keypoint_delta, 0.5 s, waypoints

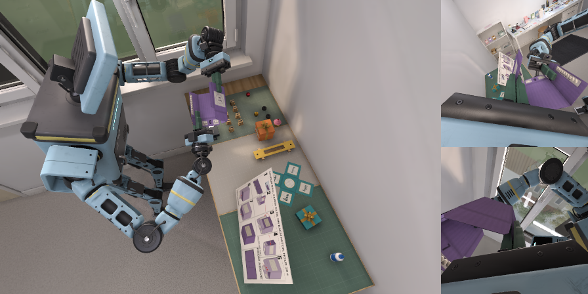R -140 712 547, -9 -37 92, -83 54 14, 1. L -48 627 592, 9 38 -92, -82 55 15, 0. Base. Camera 1142, -5 87 48, 100 6 0

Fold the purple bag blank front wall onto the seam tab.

R500501500495502500503497499 L500501500503497500495502501
